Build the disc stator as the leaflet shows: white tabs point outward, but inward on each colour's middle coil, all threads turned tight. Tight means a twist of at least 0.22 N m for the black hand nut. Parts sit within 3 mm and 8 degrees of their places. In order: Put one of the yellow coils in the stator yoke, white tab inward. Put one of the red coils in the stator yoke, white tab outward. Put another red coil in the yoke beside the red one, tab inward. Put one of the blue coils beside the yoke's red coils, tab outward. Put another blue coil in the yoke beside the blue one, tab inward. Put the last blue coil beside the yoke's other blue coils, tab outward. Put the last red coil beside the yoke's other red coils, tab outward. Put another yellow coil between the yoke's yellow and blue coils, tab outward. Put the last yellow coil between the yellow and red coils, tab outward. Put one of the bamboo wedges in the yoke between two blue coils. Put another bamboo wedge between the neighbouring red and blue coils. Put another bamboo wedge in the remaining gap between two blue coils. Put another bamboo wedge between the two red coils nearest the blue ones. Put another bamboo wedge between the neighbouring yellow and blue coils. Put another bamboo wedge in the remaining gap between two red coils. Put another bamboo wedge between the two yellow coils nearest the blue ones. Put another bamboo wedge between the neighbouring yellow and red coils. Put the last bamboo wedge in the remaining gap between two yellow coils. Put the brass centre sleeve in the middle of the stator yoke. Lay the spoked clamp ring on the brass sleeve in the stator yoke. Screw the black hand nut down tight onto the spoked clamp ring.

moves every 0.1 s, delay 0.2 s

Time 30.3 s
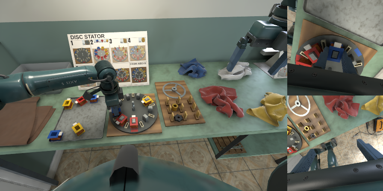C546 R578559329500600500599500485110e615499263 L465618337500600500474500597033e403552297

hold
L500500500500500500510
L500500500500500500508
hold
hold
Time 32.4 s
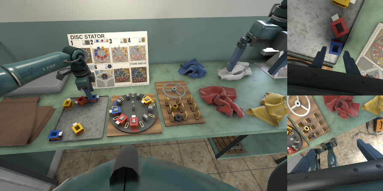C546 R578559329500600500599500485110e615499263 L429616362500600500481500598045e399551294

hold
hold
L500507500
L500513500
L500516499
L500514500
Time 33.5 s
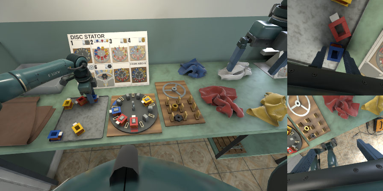C546 R578559329500600500599500485110e615499263 L430624362500600500481500598037e400555295

L499498500
L499490500
L501480500
L505472499500503500500
L511470497500506500500
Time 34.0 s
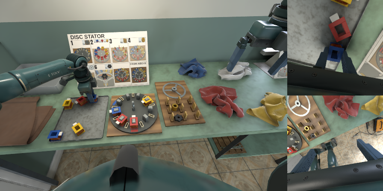C546 R578559329500600500599500485110e615499263 L429621362500600500481500598033e399553294

L526475492500514500500
L542483487500522500500
L552489484499526500500
L554491484499527500500
L549494485500525500500
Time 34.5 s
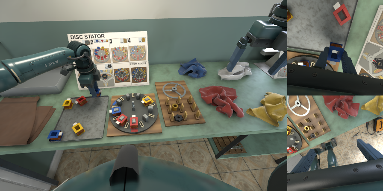C546 R578559329500600500599500485110e615499263 L440610358500600500501500600033e400548296

L542498487500521499500
L530503490500514499500
L517506494500507500500
L507505498
hold
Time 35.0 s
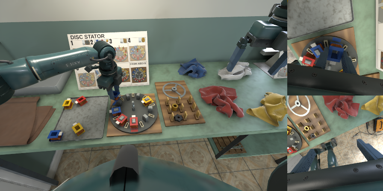C546 R578559329500600500599500485110e615499263 L465608351500600500542500591033e410548301

hold
hold
L501502500
L502505500
L501507500
L500509500
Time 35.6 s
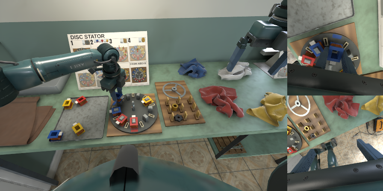C546 R578559329500600500599500486110e615499263 L466609351500600500543500590033e411548301

L500511499
L500513499
L500513500
L500512500
L500508500
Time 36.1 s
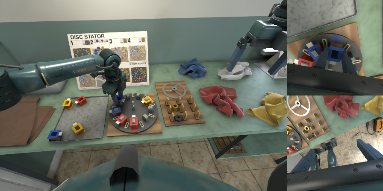C546 R578559329500600500599500485110e615499263 L466615350500600500543500590033e411551301

L500505500
L500503500
hold
hold
L500500500500500500510
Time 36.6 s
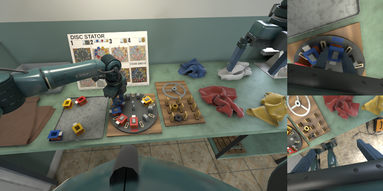C546 R578559329500600500599500485110e615499263 L466619351499600500543500590033e412553301

L500500500500500500508
hold
hold
L500498500
L500489500
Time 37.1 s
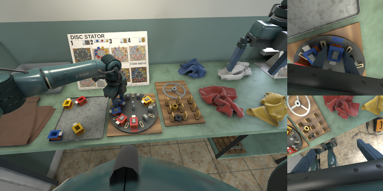C546 R578559329500600500599500485110e615499263 L466619351499600500543500590041e412553301

L497480498500499500504
L486479491500497499500
L472483482500494499500
L460491474499490500500e459491479
L453499469499488500500
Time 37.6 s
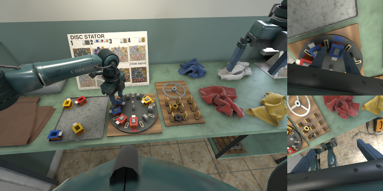C546 R578559329500600500599500485110e615499263 L462612348500600500540500592045e403549298

L451503467499487500500
L450504466499486500500
L449504467499486500500
L449503467500487500500
L449503467500487500500
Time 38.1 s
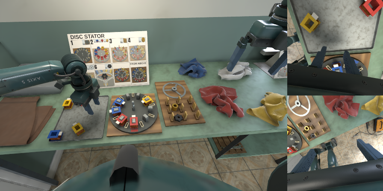C546 R578559329500600500599500485110e615499263 L437611331500600500518500598045e380547278

L451503467499487500500
L455504470499488500500
L460506474499490500500
L472508482499494501500
L484509489500497501500
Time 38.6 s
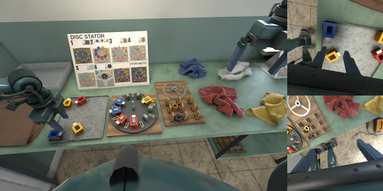C546 R578559329500600500599500485110e615499263 L411613314501600500494500600045e366546253

L493506495
hold
hold
hold
L500509501
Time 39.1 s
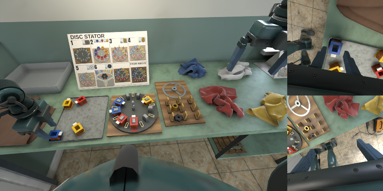C546 R578559329500600500599500485110e615499263 L405616310500600500490500599045e364546248

L499516501499501500500
L499518501
L500515500
L501510500
L500506500500500500477
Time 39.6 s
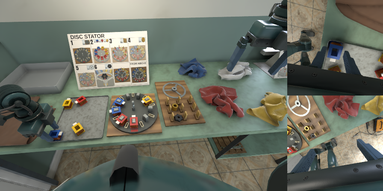C546 R578559329500600500599500485110e615499263 L404623310500600499491501600045e365548250

hold
hold
hold
L500498500
L501488501
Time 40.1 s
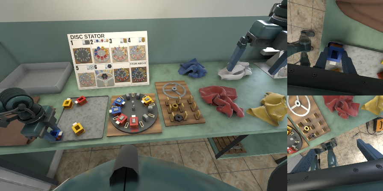C546 R578559329500600500599500485110e615499263 L404624310500600499491501600033e365549250

L504477503501497500500e499491500
L517473512500487500500
L531475522500476500500
L542483530500468500500
L546491533500464500500
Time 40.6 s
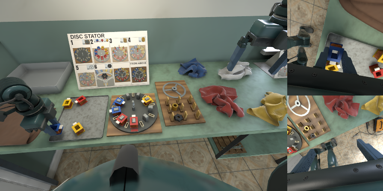C546 R578558329500600500599500485110e615499263 L412613315500600500472500596033e367546257

L547494533500462499500
L548495533500461499500e532502546
L548495533500461500500e536501544
L548494534500462500500e539501541
L547495533501462500500e541501537
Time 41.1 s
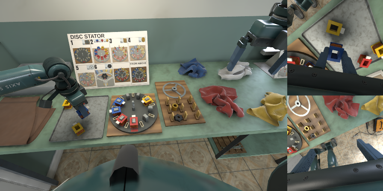C546 R578559329500600500599500486110e615499263 L434610331500600499421501561033e379548277

L547494533501462500500
L547494533501462500500
L546494533501462500500
L544496531500465500500
L540498529500471500500
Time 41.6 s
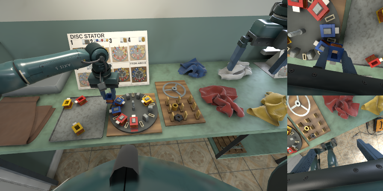C546 R578558329500600500599500485110e615499263 L463607351500600499401500487033e408548300

L528503521501482500500
L516506512502492500500
L506505506501497500500
hold
hold
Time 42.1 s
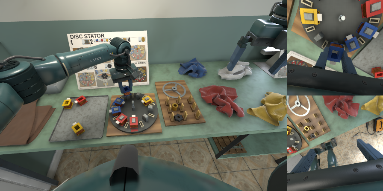C546 R578558329500600500599500485110e615499263 L476608360500600500409500458033e426549305

hold
L500503499500501500500
L500506498
L500508498
L500509499
L500512500
